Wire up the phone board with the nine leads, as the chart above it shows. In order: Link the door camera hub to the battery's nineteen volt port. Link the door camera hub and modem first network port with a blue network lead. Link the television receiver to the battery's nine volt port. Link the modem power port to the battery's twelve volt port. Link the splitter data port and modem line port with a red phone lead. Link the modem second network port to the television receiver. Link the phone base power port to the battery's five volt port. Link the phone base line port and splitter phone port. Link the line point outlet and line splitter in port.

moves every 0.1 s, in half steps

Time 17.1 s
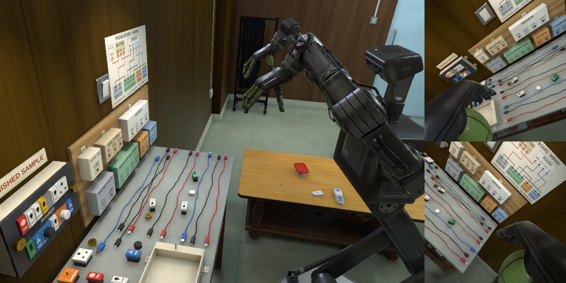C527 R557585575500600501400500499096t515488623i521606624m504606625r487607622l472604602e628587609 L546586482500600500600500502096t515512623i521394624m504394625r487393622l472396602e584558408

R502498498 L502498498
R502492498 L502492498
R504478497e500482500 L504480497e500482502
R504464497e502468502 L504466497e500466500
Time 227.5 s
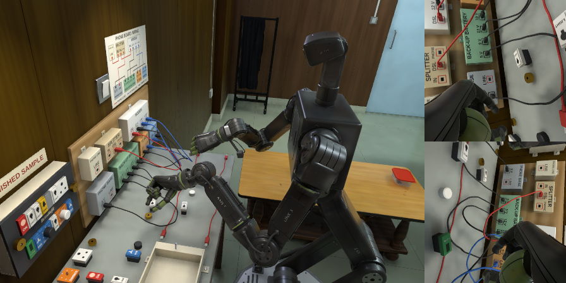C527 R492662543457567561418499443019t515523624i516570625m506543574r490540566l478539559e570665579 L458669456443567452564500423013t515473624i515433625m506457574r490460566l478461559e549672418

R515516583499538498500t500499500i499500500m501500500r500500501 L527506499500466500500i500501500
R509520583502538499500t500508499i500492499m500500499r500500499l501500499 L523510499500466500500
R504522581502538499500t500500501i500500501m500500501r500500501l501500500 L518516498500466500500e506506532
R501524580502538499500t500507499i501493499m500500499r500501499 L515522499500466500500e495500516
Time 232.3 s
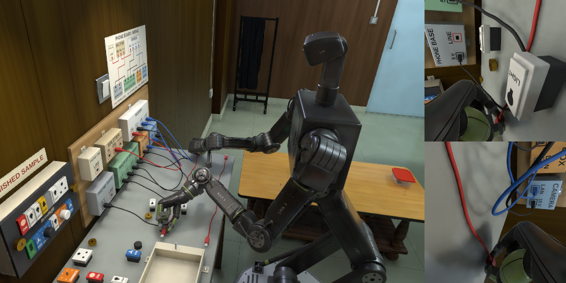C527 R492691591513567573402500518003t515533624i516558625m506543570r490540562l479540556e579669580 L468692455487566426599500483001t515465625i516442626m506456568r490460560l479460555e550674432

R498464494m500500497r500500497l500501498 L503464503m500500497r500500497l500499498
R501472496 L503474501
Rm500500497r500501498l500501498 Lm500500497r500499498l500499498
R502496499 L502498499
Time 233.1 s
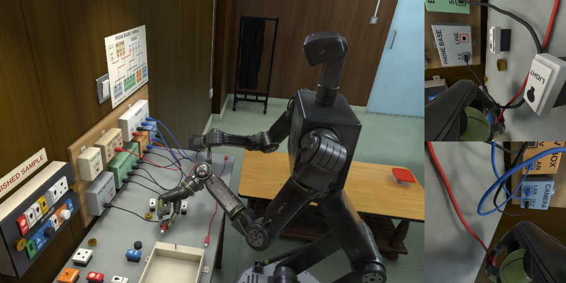C527 R492686591513567573402500518003t515533624i516558625m506544565r490542558l478541553e577668580 L468688455487566426599500483001t515465625i516442626m507456563r490459557l478458551e548674433

R494484489 L497482491
R489470480 L490466482r500498499
R482452470 L482448470
R481438462500498500500 L481432462500502500500
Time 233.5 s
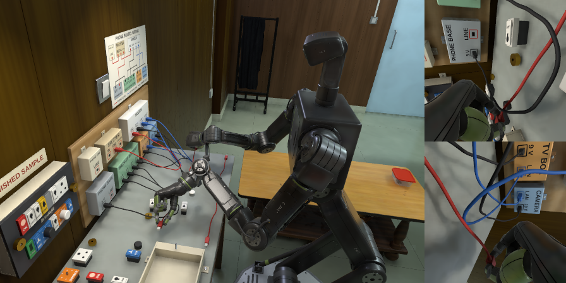C527 R489681587513568572402500518003t515533624i516558625m506545565r490542558l478541553e573667578 L466681452487566426599500483002t515465625i516442626m507455562r490457556l478458551e546672432

R483430455500494500500 L487424460500506500500
R494428449500486500500 L501422464500512500500
R508432449500478500500 L520428470500520500500e492490456
R523438450500472500500 L537434477500528500500
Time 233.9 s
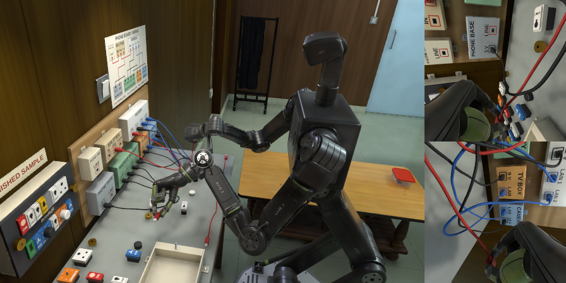C527 R487666577506568573400500508003t515533624i516558625m506545565r490542558l478541553e566665575 L465666445480566428597500474002t515465625i516442626m507455562r490457556l478458551e542669425

R534442451500468500500t501507498i501493498 L551442481500534500500
R536446450500464500500i501494498 L552448487502538499500
R532448449500462500500t501508498i501492498m500500499r499500499l500501499e501490515 L547452490502538499500
R516448446498462501500t501509498i501491497m500500498 L531458498499536498500
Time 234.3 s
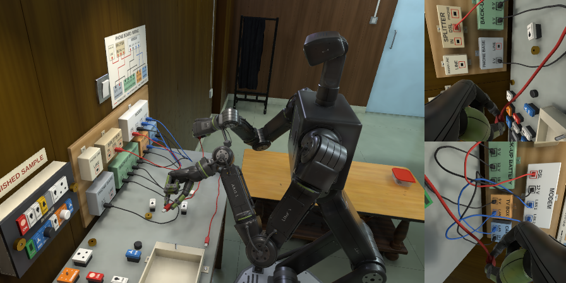C527 R494653564484567572402500479003t516533624i516558626m506545565r490542557l478541552e567664578 L475653442460567438584501446002t514465625i516442626m507455562r490457556l478458551e546669414

R496450442498462501500t501510497i502489496r500501498 L508468506499536498500
R475454437497462499500t501509498i502491497l500500499 L484476516502538499500
R456454432499462498500t501506499i501495499 L463484523502538499500
R444454428500462500500i500495498r500500501l501500500 L450488527502538499500
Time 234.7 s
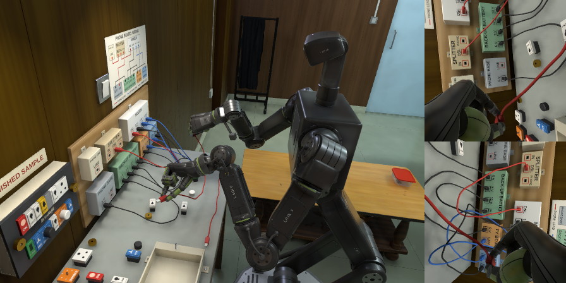C527 R486644550465568564412500452003t516533624i516558626m507545563r490543556l478542551e558660575 L470649446445568452566500425002t514465625i516442626m507455562r490457556l478458551e544666409

R441454429498462501500t501508497i501493497r500500501 L444490529502538499500
R441454429498460501500t501509497i501491497 L444490529502538499500
R441454429499460503500t501510497i502489497r499500499 L445490531502538499500
R439454430499460503500t501511496i502488496e451454485 L445490531502538499500
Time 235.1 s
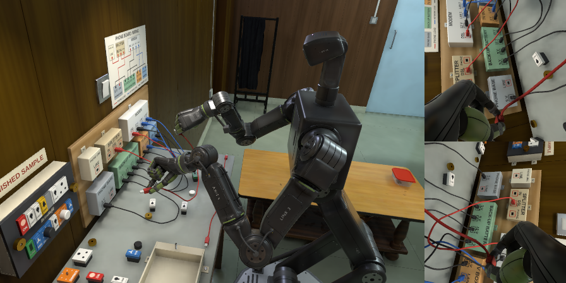C527 R472634534448568551430500429003t516534624i516558626m507545563r490543557l479542551e547653569 L457647453434569470542501409002t514465625i516442626m507455562r490457556l478458551e538661407

R439456432498462501500t501513496i502486495e450442496 L442492530502538499500
R437460432498462501500l500500499e454438501 L443496532502538499500
R436466435496460501500e460438501 L446502535503538501500
R434478440496462501500i502487495e468438504 L448516541503538501500
